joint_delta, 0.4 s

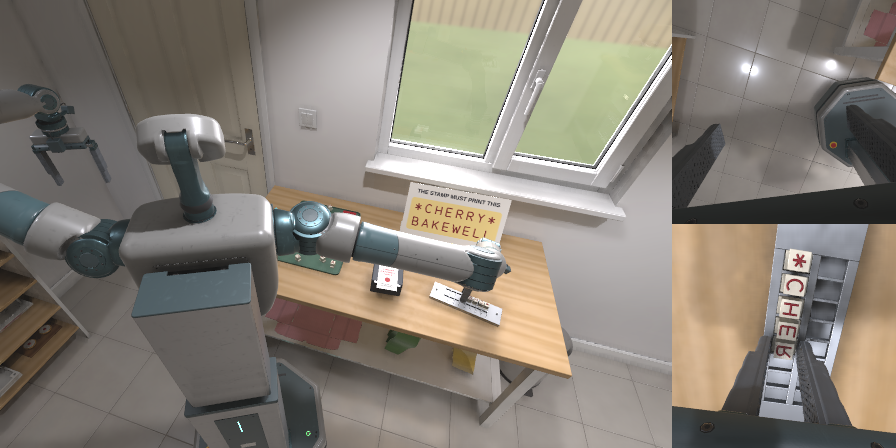R joints 104 113 -135 73 -86 58 -92, 134 -849 36, 0 0 -100, -79 61 0, 28. L joints -18 123 24 112 120 -81 32, 475 439 457, 0 0 -100, 0 -100 0, 128. Torso joints 795. Base. Camera -543 -174 1112, 72 -16 -67, -18 -98 4

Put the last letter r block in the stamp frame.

R484505531513493516507505 L501500500499501499500500 T499 B500500500
